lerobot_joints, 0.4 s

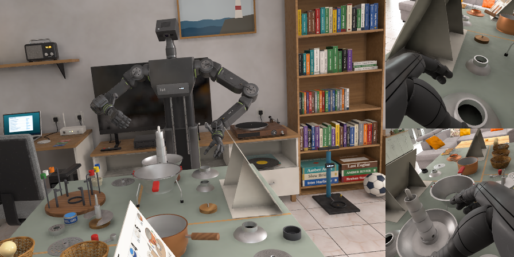R joints 13 55 -15 110 91 -50 26, 486 -195 1042, -11 78 -61, 99 15 1, 81, tips 13 -10 103, 18 89 104, 3 90 105, -11 90 102, -24 88 86. L joints 28 59 -80 107 -31 -46 165, 469 214 836, 48 -58 -66, -77 -64 0, 73, tips 13 4 104, 20 -82 106, 6 -82 105, -9 -34 55, -18 -33 50. Torso joints 806. Base. Camera 2226 288 1348, -98 -9 -20, -7 99 -8
{"right_j1.pos": 13.0, "right_j2.pos": 54.6, "right_j3.pos": -14.6, "right_j4.pos": 110.4, "right_j5.pos": 91.3, "right_j6.pos": -50.1, "right_j7.pos": 26.3, "right_grip.pos": 100, "right_thumb_x.pos": 12.6, "right_thumb_y.pos": -10.4, "right_thumb_z.pos": 103.3, "right_index_x.pos": 17.7, "right_index_y.pos": 89.1, "right_index_z.pos": 104.2, "right_middle_x.pos": 3.3, "right_middle_y.pos": 89.7, "right_middle_z.pos": 105.3, "right_ring_x.pos": -10.5, "right_ring_y.pos": 90.0, "right_ring_z.pos": 102.1, "right_little_x.pos": -23.6, "right_little_y.pos": 87.9, "right_little_z.pos": 85.7, "left_j1.pos": 27.9, "left_j2.pos": 58.6, "left_j3.pos": -80.1, "left_j4.pos": 107.3, "left_j5.pos": -30.7, "left_j6.pos": -45.8, "left_j7.pos": 164.7, "left_grip.pos": 90, "left_thumb_x.pos": 12.7, "left_thumb_y.pos": 3.5, "left_thumb_z.pos": 104.4, "left_index_x.pos": 20.4, "left_index_y.pos": -82.2, "left_index_z.pos": 105.5, "left_middle_x.pos": 5.7, "left_middle_y.pos": -81.7, "left_middle_z.pos": 105.1, "left_ring_x.pos": -8.5, "left_ring_y.pos": -33.7, "left_ring_z.pos": 55.2, "left_little_x.pos": -18.1, "left_little_y.pos": -32.8, "left_little_z.pos": 49.9, "t1.pos": 806.2, "forward.pos": 0.0, "left.pos": 0.0, "turn_left.pos": 0.0}

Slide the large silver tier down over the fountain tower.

{"right_j1.pos": 13.0, "right_j2.pos": 54.6, "right_j3.pos": -14.6, "right_j4.pos": 110.4, "right_j5.pos": 91.2, "right_j6.pos": -50.0, "right_j7.pos": 26.3, "right_grip.pos": 100, "right_thumb_x.pos": 12.5, "right_thumb_y.pos": -10.3, "right_thumb_z.pos": 103.3, "right_index_x.pos": 17.8, "right_index_y.pos": 89.0, "right_index_z.pos": 104.3, "right_middle_x.pos": 3.3, "right_middle_y.pos": 89.6, "right_middle_z.pos": 105.3, "right_ring_x.pos": -10.6, "right_ring_y.pos": 89.9, "right_ring_z.pos": 102.2, "right_little_x.pos": -23.6, "right_little_y.pos": 87.8, "right_little_z.pos": 85.8, "left_j1.pos": 22.8, "left_j2.pos": 58.2, "left_j3.pos": -75.9, "left_j4.pos": 105.0, "left_j5.pos": -34.0, "left_j6.pos": -44.6, "left_j7.pos": 166.5, "left_grip.pos": 90, "left_thumb_x.pos": 12.7, "left_thumb_y.pos": 3.4, "left_thumb_z.pos": 104.5, "left_index_x.pos": 20.4, "left_index_y.pos": -82.3, "left_index_z.pos": 105.5, "left_middle_x.pos": 5.7, "left_middle_y.pos": -81.8, "left_middle_z.pos": 105.1, "left_ring_x.pos": -8.7, "left_ring_y.pos": -33.9, "left_ring_z.pos": 54.9, "left_little_x.pos": -17.8, "left_little_y.pos": -32.9, "left_little_z.pos": 50.0, "t1.pos": 806.3, "forward.pos": 0.1, "left.pos": 0.0, "turn_left.pos": 0.0}
